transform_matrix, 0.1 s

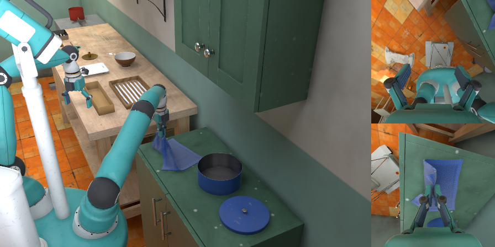R 652 -165 108, 6 0 -100, 87 -49 5, 4. L 434 123 330, 0 0 -100, 0 -100 0, 96. Camera -766 -787 1111, 80 28 -52, 32 -95 -1
right matrix: 0.491 0.869 0.059 0.652 0.871 -0.492 -0.003 -0.165 0.026 0.053 -0.998 0.108; gripper: 0.004
left matrix: 1.000 0.000 -0.001 0.434 0.000 -1.000 0.000 0.123 -0.001 0.000 -1.000 0.330; gripper: 0.096

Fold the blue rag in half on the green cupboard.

right matrix: 0.484 0.856 0.181 0.681 0.871 -0.492 -0.003 -0.179 0.087 0.159 -0.983 0.093
left matrix: 1.000 0.000 0.000 0.434 0.000 -1.000 0.000 0.123 0.000 0.000 -1.000 0.330
